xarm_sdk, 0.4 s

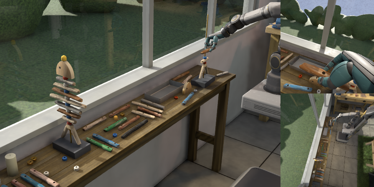R 451 73 277, 5 53 -85, 100 -8 0, 10, tips 13 22 105, 13 52 105, 6 37 53. Base. Camera -551 1895 957, 57 -70 -42, -77 -63 0
arm.set_servo_cartesian([451.1, 73.1, 277.3, 179.8, -31.9, 85.4])
arm.set_gripper_position(102)
arm.move_thumb(12.9, 22.5, 104.5)
arm.move_index(12.9, 52.1, 105.2)
arm.move_middle(5.8, 37.4, 52.8)
base.move(0.0, 0.0, 0.0)

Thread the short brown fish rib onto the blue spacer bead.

arm.set_servo_cartesian([451.7, 74.0, 280.3, 179.8, -31.8, 86.4])
arm.set_gripper_position(0)
arm.move_thumb(13.9, 34.6, 101.2)
arm.move_index(14.9, 40.1, 101.3)
arm.move_middle(5.8, 37.5, 52.7)
base.move(0.0, 0.7, 0.0)
